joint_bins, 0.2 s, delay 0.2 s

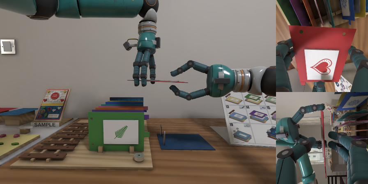R joints 89 9 -23 43 119 -70 100, 580 202 214, -22 98 0, 0 0 -100, 26, tips 0 -22 146, 12 21 147, -12 20 146. L joints 119 75 -79 87 -77 95 51, 560 292 217, 3 1 -100, 98 22 4, 109, tips 0 64 147, 12 -62 148, -12 -62 148. Torso joints 400. Base. Head 36 4. Camera 172 53 212, 81 58 -8, 58 -81 0

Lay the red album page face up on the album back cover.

124 136 131 134 129 122 126 52 128 128 128 128 128 128 128 128 128 127 133 129 129 128 128 124 190 128 128 128 128 128 128 128 128 128 128 128 128 128 128 128
